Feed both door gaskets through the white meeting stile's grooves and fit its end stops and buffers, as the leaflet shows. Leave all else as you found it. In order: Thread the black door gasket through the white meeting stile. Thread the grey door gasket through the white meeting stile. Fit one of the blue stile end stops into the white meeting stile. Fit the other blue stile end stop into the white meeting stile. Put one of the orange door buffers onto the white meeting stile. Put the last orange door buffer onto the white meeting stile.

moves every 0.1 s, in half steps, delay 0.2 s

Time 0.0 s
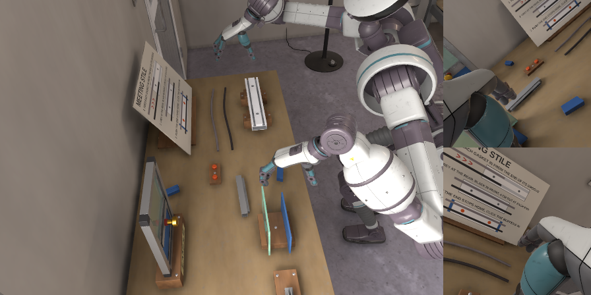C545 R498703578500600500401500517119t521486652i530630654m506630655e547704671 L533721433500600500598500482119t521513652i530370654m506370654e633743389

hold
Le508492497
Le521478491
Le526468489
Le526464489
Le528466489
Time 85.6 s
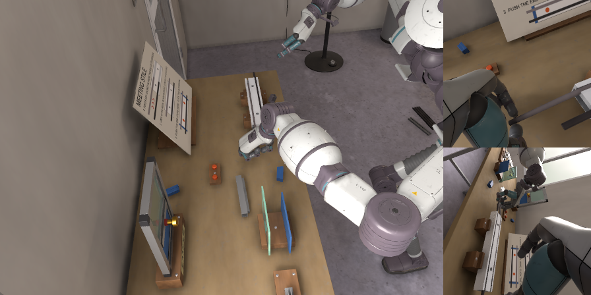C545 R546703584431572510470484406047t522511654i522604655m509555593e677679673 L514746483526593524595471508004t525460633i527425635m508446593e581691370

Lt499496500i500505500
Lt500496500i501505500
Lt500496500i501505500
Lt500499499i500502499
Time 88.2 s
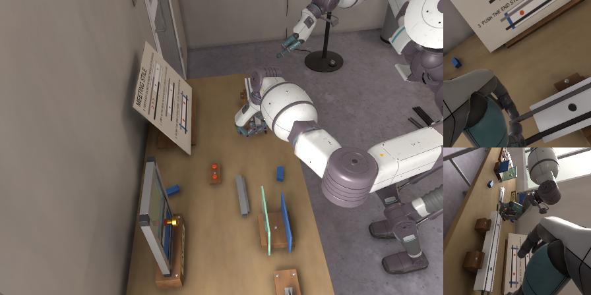C545 R546704584431572510470484406047t522511654i522604655m509555593e677679673 L513739502534594501593466515000t524456634i527430636m509444579e564680398

L500500500
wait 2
L500498500t500494497i501505497m500500501
Lt500499498i500500498m500501506
L499498502t500504499i499493499m500502510
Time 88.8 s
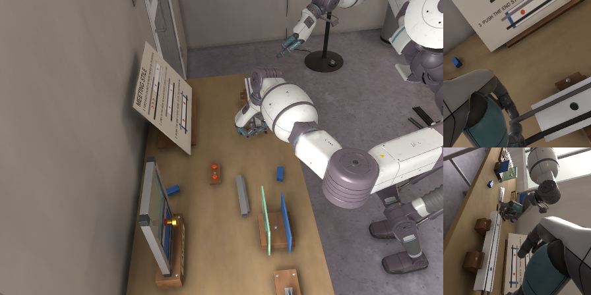C545 R546703584431572510470484406047t522511654i522604655m509555593e677679673 L513739501534594501593466515000t524456634i527430636m509444579e564680397

L497498501t500506500i499492500m500500507
L498496499i499492500m500500508
L498496499i500497500e500492500
L496488499e502484501
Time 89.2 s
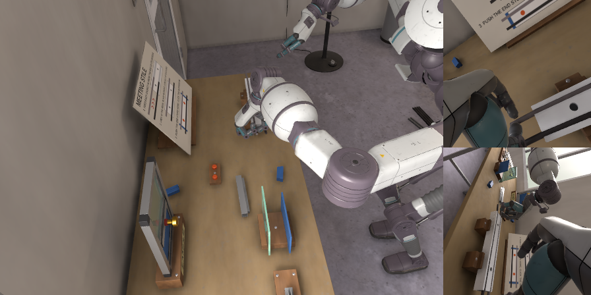C545 R546703584431572510470484406047t522511654i522604655m509555593e677679673 L513739501534594501593466515004t524459633i527424635m509446587e564680398

L494476500e502484501
L487460499
L485460499
L485460501
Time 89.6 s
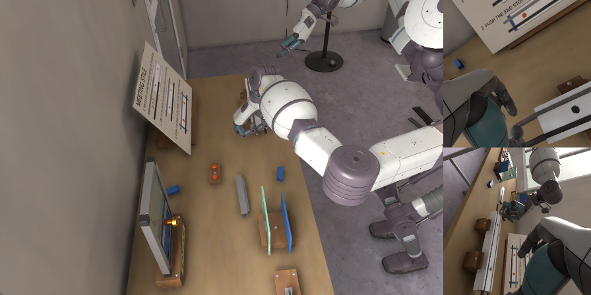C545 R546703584431572510470484406047t522511654i522604655m509555593e677679673 L512736501534594502593466515008t524462633i526421635m509446592e564677398

L489470500
L494484500
hold
hold
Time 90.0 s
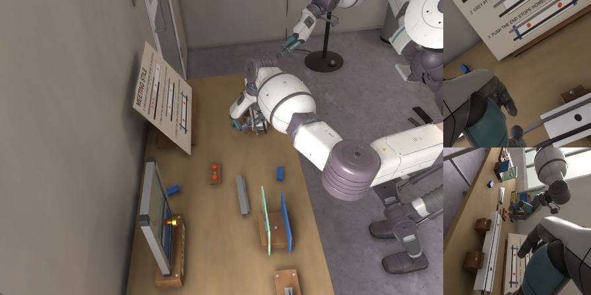C545 R546704584431572510470484406047t522511654i522604655m509555593e677679673 L509728501534594501593466515008t524462633i526421635m509446593e564675399

Li500500501
Lt500504505i498495507
Lt500516515i496479517
Lt502536519i496462517
Lt500539513i498462509
Lt499530504i499473500
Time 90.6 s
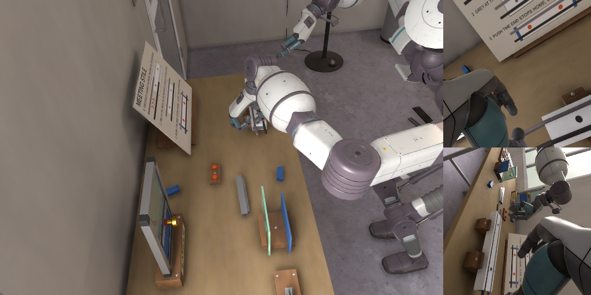C545 R546703584431572510470484406047t522511654i522604655m509555593e677679673 L509728501534594501593466515019t524468640i524413645m509446593e564674399

Lt496517499i500488498
Lt497508498
Lt498504499
hold
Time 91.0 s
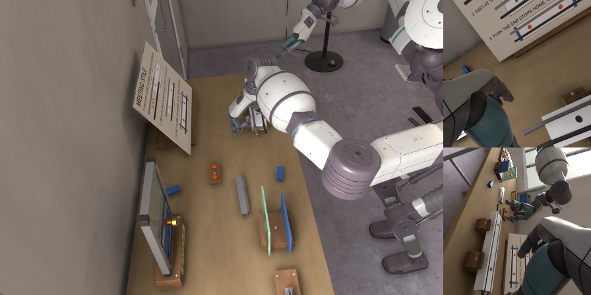C545 R546703584431572510470484406047t522511654i522604655m509555593e677679673 L509728501534594501593466515081t523510653i521371653m509446593e564674399

hold
hold
hold
hold
hold
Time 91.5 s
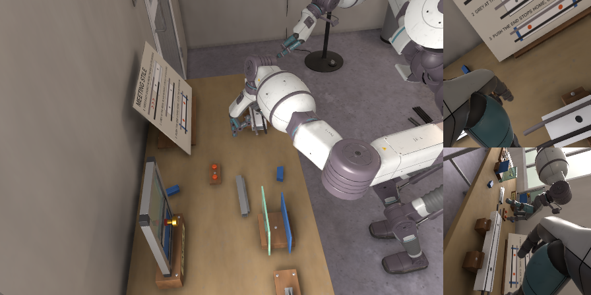C545 R546703584431572510470484406047t522511654i522604655m509555593e677679673 L509728501534594501593466515085t521514652i522371653m509446593e564674399

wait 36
L490494492501500509500t500495502i500509502
L480490484499498519500t500492502i500513502
L469486475499496530500t500490501i500514501
L459484467499494536500t500490500i500511500e519484467
L438484455498492538500t500490500i500510500e519488469
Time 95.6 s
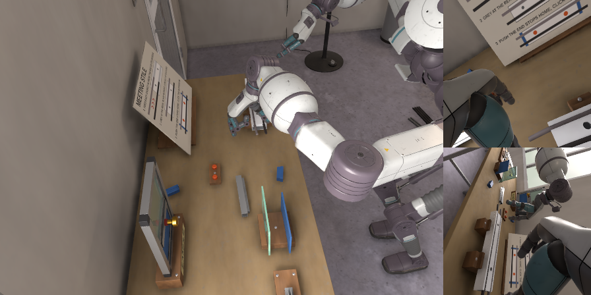C545 R546703584431572510470484406047t522511654i522604655m509555593e677679673 L505726499525597501595475516073t521507653i522382655m509446593e565674398

L421486444498490533500t500490500i500505500e518496470
L409494437498488521500t500490500i500505500e509504482
L404496433499486508500t500499500i500502500e502504494
L402504432499486502500t500497500i500507500m500500498e497508503
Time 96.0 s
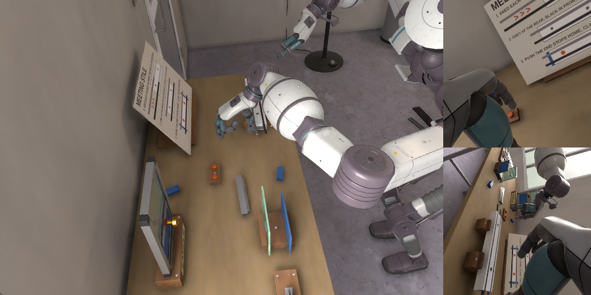C545 R546703584431572510470484406047t522511654i522604655m509555593e677679673 L490723489501600501598499522055t522495654i522393655m509446593e568672391

L400500436500484500500t500499500i500501500m500500501e491510513
L400498436500484500500t500497500m500500501e488510519
L403500435499486502500t500501500i500499500e487504523
L405502436499486502500t500497500i500504500m500500499
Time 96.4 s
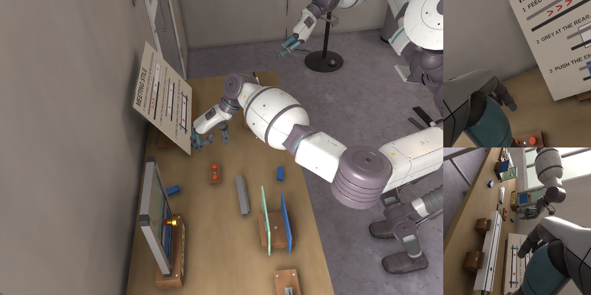C545 R546704584431572510470485406047t522511654i522604655m509555593e677680673 L470723474501600500595499532049t522491654i522397655m509446592e568673392

L412514440499488502500t500500499i499500500m499500500
L421518448501492503500i500499500
L435518458499494502500t500499500e489514524
L452514469i500499500e490508522
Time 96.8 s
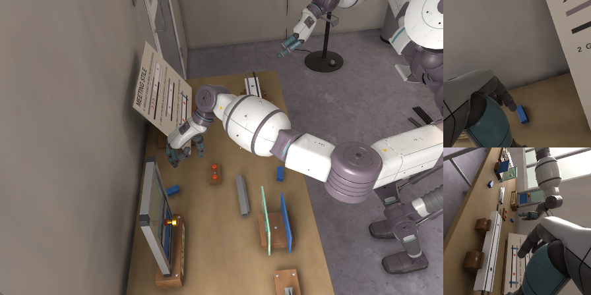C545 R546703584431572510470485406047t522511654i522604655m509555593e677679673 L450724461501600500591499541048t522490653i521398655m508446593e564675398

L467510481499498502500m501500500e494506515
L483508489e498504506
hold
hold
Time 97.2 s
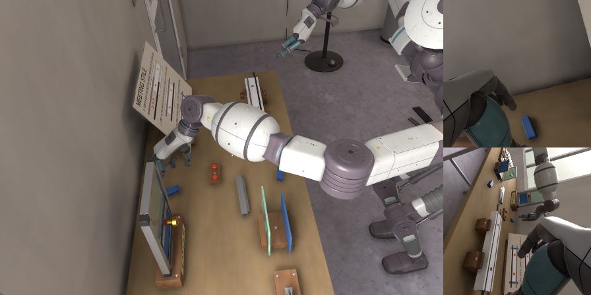C545 R546704584431572510470485406047t522511654i522604655m509555593e677679673 L441727455501600500590499543047t522489653i521396655m508446593e562677402

hold
L491518495499498502500
L479536488
L474550484500498500500
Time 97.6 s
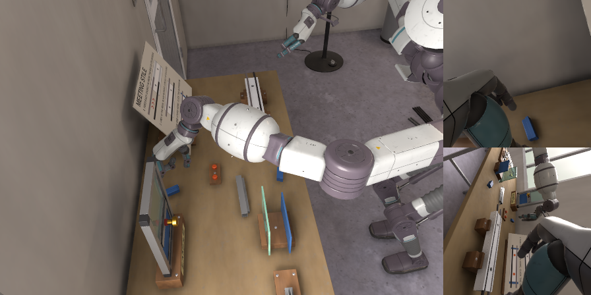C545 R546703584431572510470484406047t522511654i522604655m509555593e677679673 L441727454500600500590500543047t522489653i521396655m509446593e562677402

L475550486500498500500
L482548491
L490538494
L497536497e501514498
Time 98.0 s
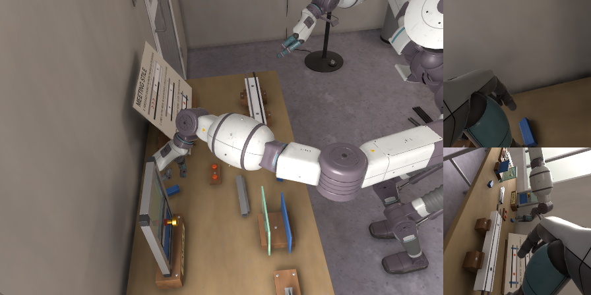C545 R546704584431572510470485406047t522511654i522604655m509555593e677679673 L436738451500600500590500545047t522488653i521396655m509446593e560683405

L499536497e501508498
L500536500
L500532500
L500520500
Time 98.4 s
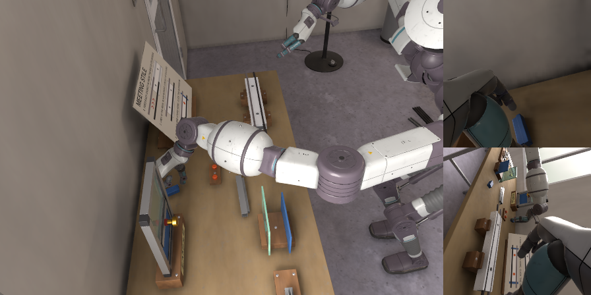C545 R546703584431572510470484406047t522511654i522604655m509555593e677679673 L435745451500600500589500545047t522488653i521396655m509446593e560686406

hold
L500502500
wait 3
Lt500497500i500503500
Lt500495500i500504500
Li500505500
Lt500495500i500505500
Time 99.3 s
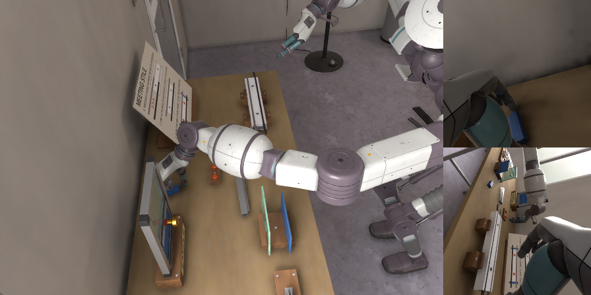C545 R546703584431572510470484406047t522511654i522604655m509555593e677679673 L435749451500600500589500545047t522488653i521397655m509446593e560688406

Lt500496500i500505500
Lt500496500i500505500
Lt500496500i501505500
Lt500496500i501506500
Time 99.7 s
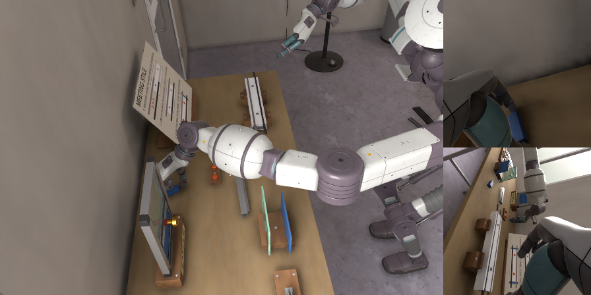C545 R546703584431572510470484406047t522511654i522604655m509555593e677679673 L435749451500600500589500545039t522484653i521402655m509446593e560688406

Lt500496500i501505500
Lt499500500i500502500
Lt501490499i501510499m500500498
Lt501478497i502521496m500501496
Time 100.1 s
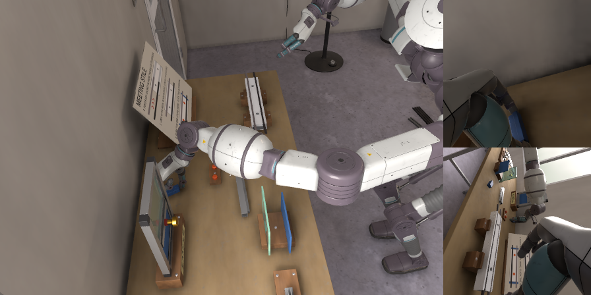C545 R546703584431572510470484406047t522511654i522604655m509555593e677679673 L435749451499600500589501545035t521481653i522407655m509446593e560688406

Lt502469493i504529492
Lm500500496
L500492500t503468493i505530492m500500496
L500474500m500500496
L500454500t502469493m500500496
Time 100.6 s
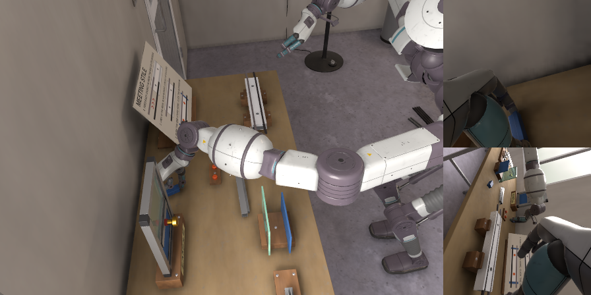C545 R546703584431572510470484406047t522511654i522604655m509555593e677679673 L435749451500600500589500545031t522479653i522409655m509446588e560688406

L500442500
L518442505m500500496
L546446513e518466464
L578456521500502500500t503469493m500499497e529464442
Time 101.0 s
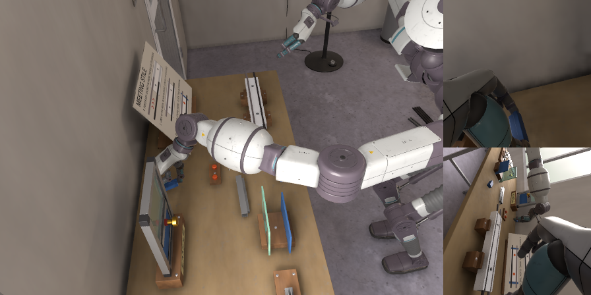C545 R546703584431572510470484406047t522511654i522604655m509555593e677679673 L435739451499600500589501545031t521479653i523409655m509446583e560685405

L602464531501506498500e534472434
L614472533501506498500e536478435
L617474534501506498500m500499499e536476441
L617478536500506496500
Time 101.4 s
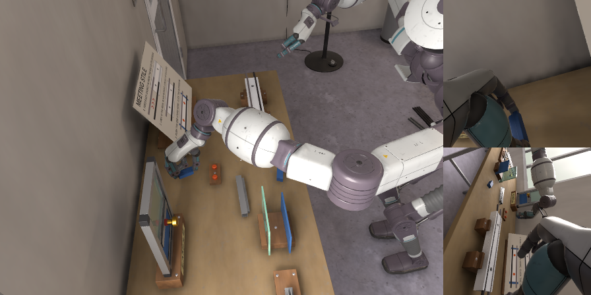C545 R546703584431572510470484406047t522511654i522604655m509555593e677679673 L452730456499600500591501542031t521479653i523409655m509445580e565679395

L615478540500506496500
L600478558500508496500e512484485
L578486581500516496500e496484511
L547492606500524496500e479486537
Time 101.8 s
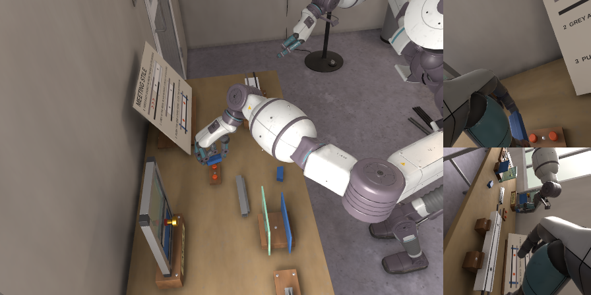C545 R546703584431572510470484406047t522511654i522604655m509555593e677679673 L477725464498600500592502539032t521479653i523409655m509444579e572675383

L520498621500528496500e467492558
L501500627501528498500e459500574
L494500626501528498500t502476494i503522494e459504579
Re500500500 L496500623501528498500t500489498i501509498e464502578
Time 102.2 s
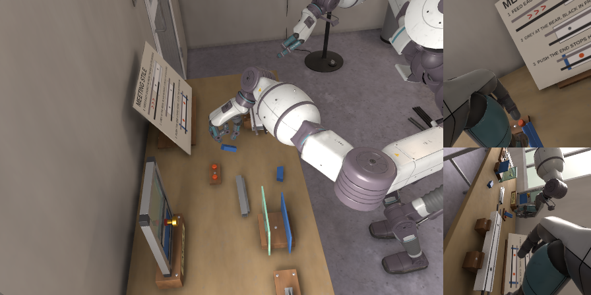C545 R546703584431572510470485406047t522511654i522604655m509555593e677679673 L485723487500600499598500522000t523458649i526432650m509444579e569672390

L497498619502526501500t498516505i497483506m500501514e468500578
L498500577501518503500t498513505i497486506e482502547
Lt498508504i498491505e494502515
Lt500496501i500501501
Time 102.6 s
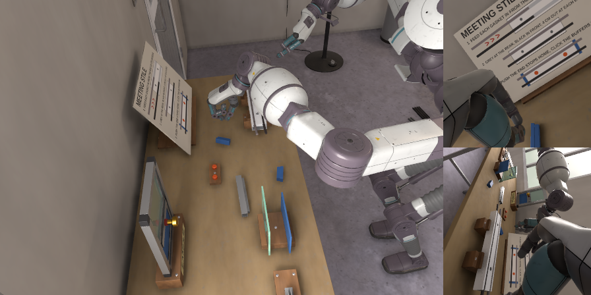C545 R546704584431572511469485406047t522511654i522604655m509555593e677679673 L484723512500600499600500503000t522458651i525429652m509446587e561672407

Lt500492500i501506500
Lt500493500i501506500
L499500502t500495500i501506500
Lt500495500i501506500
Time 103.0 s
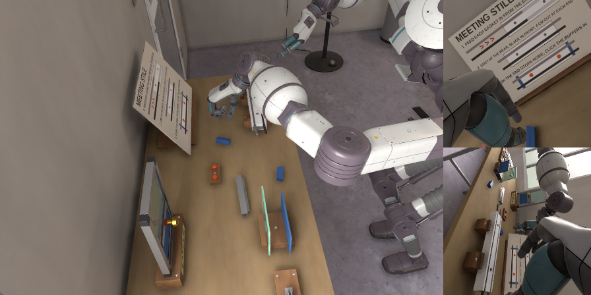C545 R546703584431572510470485406047t522511654i522604655m509555593e677679673 L484723513500600499600500502001t521458653i524427655m509445593e560672409

Lt500499500i500503500
L501502496500504500500t500504500i499494500
L501504492500510500500t500509500i498487500
L503506486500516500500t500511500i498486500
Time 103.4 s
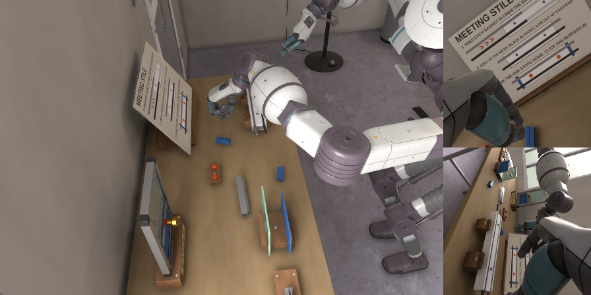C545 R546703584431572510470484406047t522511654i522604655m509555593e677679673 L484723513500600500600500501000t521454653i525433655m509445593e560672409

L505508482500522500500t500511500i499488499
L506510479500526500500t500511500i499490499
L505510476501528498500t500511500i499490500
L504510478503528499500t500512500i499489500
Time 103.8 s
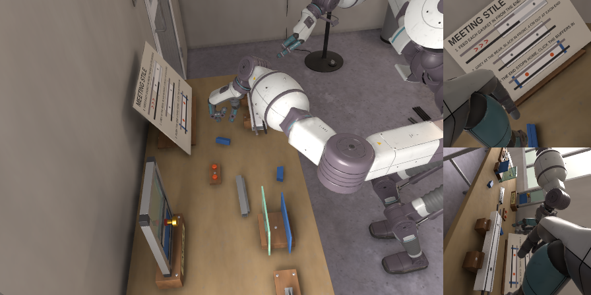C545 R546703584431572510470484406047t522511654i522604655m509555593e677679673 L484725510499600499599500488015t521466653i523417655m509445593e562674404

L503510480503524499500t500512500i499489500e516508465
L502508484501518498500t500512500i499489500e512504475
L502502490500514500500t500510500i500491500
L502506494500508500500t500506500
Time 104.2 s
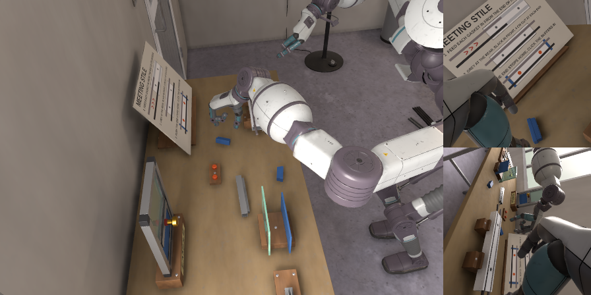C545 R546703584431572510470484406047t522511654i522604655m509555593e677679673 L485727505500600500595500470036t521481653i522403655m509445593e565677396

hold
Li500499500
hold
hold
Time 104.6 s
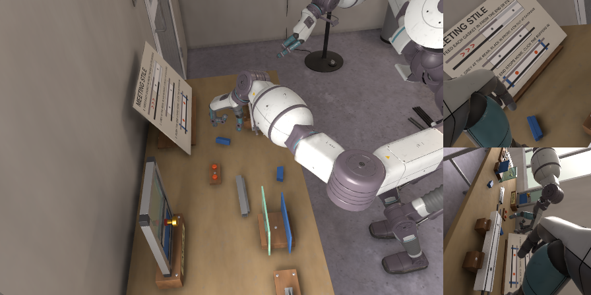C545 R546703584431572510470484406047t522511654i522604655m509555593e677679673 L486728504500600500594500465047t521488653i522396655m509445593e566678394

hold
hold
L501500498
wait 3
L492516505500502500500
L482534508
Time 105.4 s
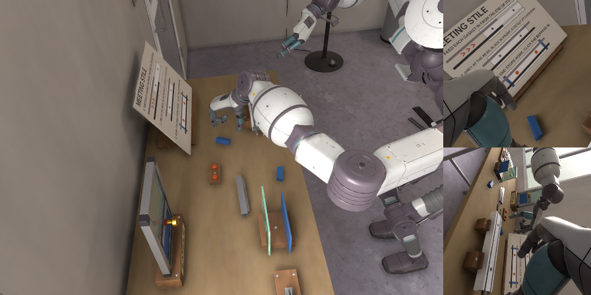C545 R546703584431572510470484406047t522511654i522604655m509555593e677679673 L486728504500600500594500465048t521489653i522396655m509445593e566678394

L475550510501502498500
L475552510
L484546507500502500500e495518509
L492538503
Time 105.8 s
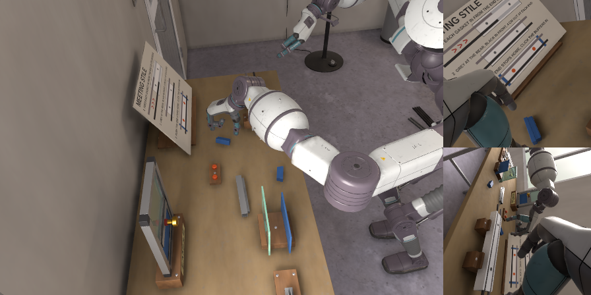C545 R546704584431572510470485406047t522511654i522604655m509555593e677679673 L482735506501600500593499464048t521489653i522396655m509445593e564682396

L497532501
L499536502
L500536500
L500532500
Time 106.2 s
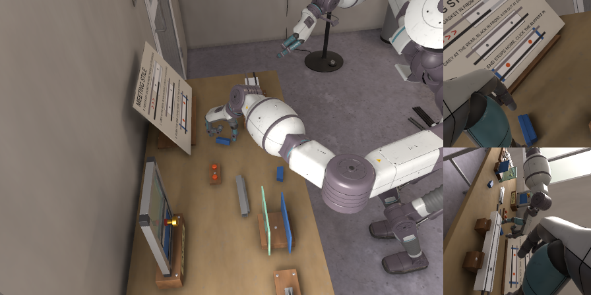C545 R546703584431572510470485406047t522511654i522604655m509555593e677679673 L480743507501600500593499463048t521489653i522396655m509445593e563686398

L500518500
L500506500
hold
hold
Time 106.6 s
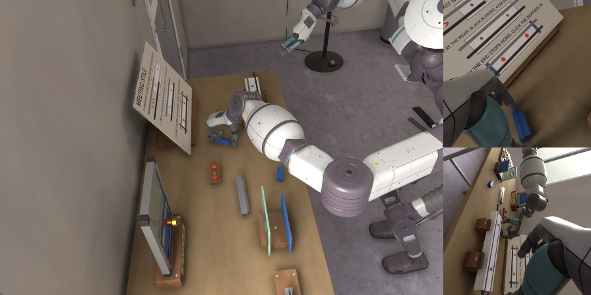C545 R546703584431572510470484406047t522511654i522604655m509555593e677679673 L480749507501600500593500463048t521489653i522396655m509445593e563690398

Lt500499500i500501500
Lt500495500i500504500
hold
Lt500496500i500505500
Lt500496500i500505500
Lt500496500i500505500
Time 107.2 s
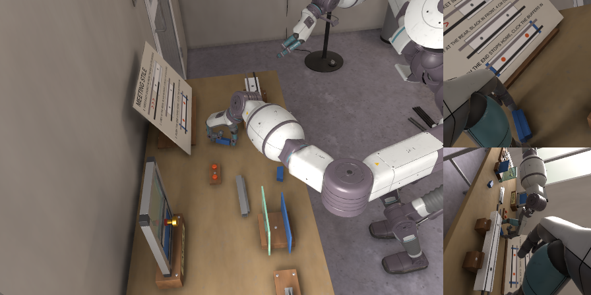C545 R546703584431572510470484406047t522511654i522604655m509555593e677679673 L480749507500600500593500463042t521484653i522399655m509445593e563690397

Li500505500
Lt500496500i500505500
Lt500496500i500505500
Li500505499
